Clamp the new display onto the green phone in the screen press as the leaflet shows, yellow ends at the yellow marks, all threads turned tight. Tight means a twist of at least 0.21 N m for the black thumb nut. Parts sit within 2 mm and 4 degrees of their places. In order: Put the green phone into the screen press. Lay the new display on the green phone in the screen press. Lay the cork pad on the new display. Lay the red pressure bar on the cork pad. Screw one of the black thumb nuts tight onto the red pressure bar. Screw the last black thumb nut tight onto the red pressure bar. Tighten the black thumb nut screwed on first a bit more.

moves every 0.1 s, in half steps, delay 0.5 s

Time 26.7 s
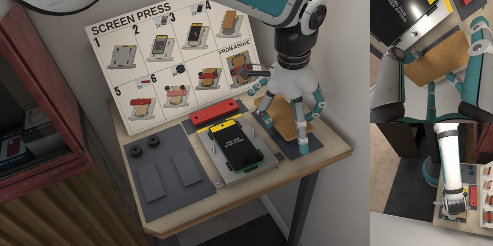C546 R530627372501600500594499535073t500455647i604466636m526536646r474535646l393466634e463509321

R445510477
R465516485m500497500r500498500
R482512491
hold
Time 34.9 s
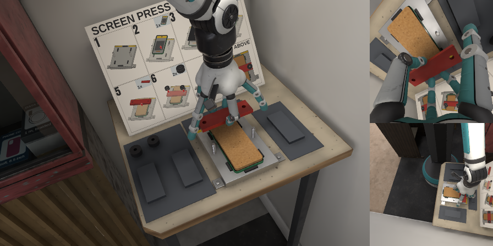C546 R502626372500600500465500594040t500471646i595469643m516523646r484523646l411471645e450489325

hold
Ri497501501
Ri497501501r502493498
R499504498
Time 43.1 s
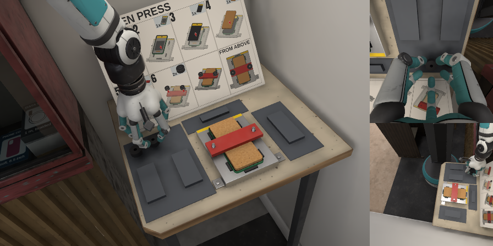C546 R453635377500600499417500555043t500470647i528491646m517524646r483524647l472491646e430482335

R497530503
R499526498
R497514497
hold
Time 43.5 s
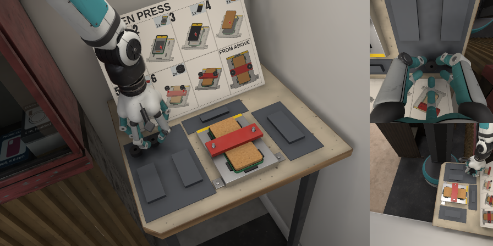C546 R453636377500600500417500555043t500470647i528491646m517524646r483524647l472491646e430483335

hold
Rt500502500i499500501m500499501r501498500l501500501
Rt500506500i496501501m498496501r503495500l504501501
Ri492503500m495494500l508503500
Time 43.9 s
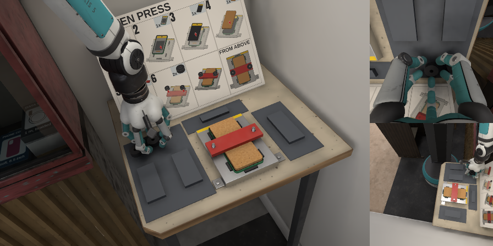C546 R453641377500600499417500555043t500470647i528491646m517524646r483524647l472491646e431487338

Rt500506500i494502500m496495500r504495500l506502500
Rt500505499i494502499m496495499r504495499l506502499
Rt500503499i496501498m498497498r503497498l504501498
Rt500506497i492503496m495493496r505493496l508503496
Rt500509495i488504493m492489493r508489493l512504493
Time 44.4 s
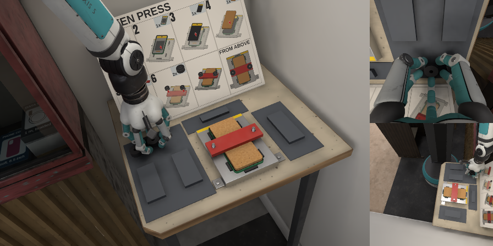C546 R453641377500600499417500555033t500476647i523492647m514520647r485520647l477492647e431487338

Rt500510495i487504493m492489493r508488493l512504493
Rt500509496i488504494l512504494
hold
hold
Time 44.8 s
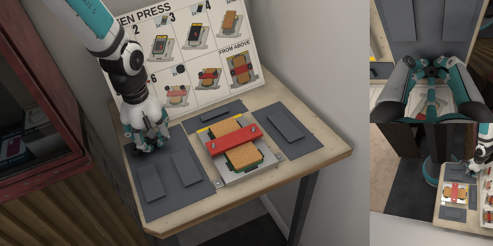C546 R453641377500600499417500555028t500478647i520493646m513518646r487518647l480493646e431487338

R500478497502498499500m493490494
R503454497502496499500
R515430496500486500500
R533422494500472500500
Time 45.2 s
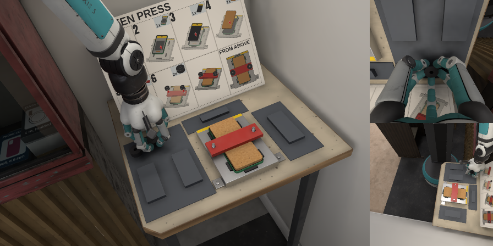C546 R453641377500600499417500555026t500479646i519493646m512517646r488517646l481494646e431487338

R568438491500460500500
R595462487500454500500
R611484487498450501500
R612494486500446500500
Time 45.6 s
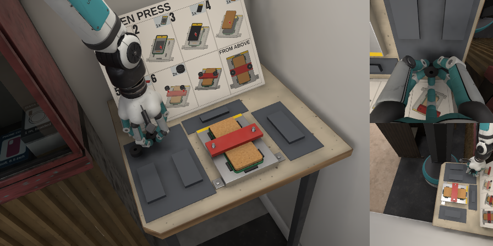C546 R454633377500600500414500551026t500479646i519493646m512517646r488517646l481494646e430481334

R612498486500444500500
R612496486500444497500
R610498486500446497500
R607498485500450500500
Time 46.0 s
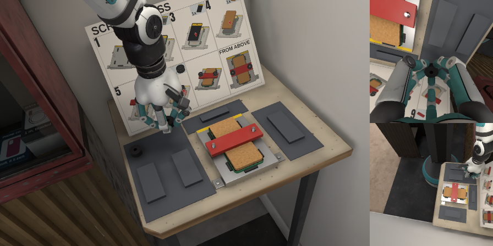C546 R472624375500600500402500521026t500479646i519493646m512517646r488517646l481494646e437478327

R595502487500460500500
R578506488500470497500
R552512491500480497500t500509495i490505494m494490494r506488493
R532516495502490499500
